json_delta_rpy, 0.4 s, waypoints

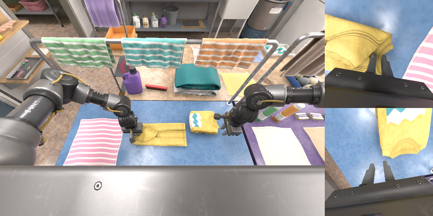R 371 -341 981, 0 -1 -100, 100 -1 0, 24. L 393 166 874, 0 -3 -100, 1 100 -3, 14. Base. Head 0 58. Camera 119 -1 1626, 53 0 -85, 0 -100 0

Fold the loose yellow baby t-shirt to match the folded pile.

{"right": {"position": {"x": 0.4, "y": 0.4, "z": 0.0}}, "left": {"position": {"x": 0.1, "y": -0.1, "z": -3.1}, "grip": 0.09}, "base": {"forward": -0.1, "left": 0.0, "turn_left": 0.0}, "head": {"pan": 0.1, "tilt": 0.0}}
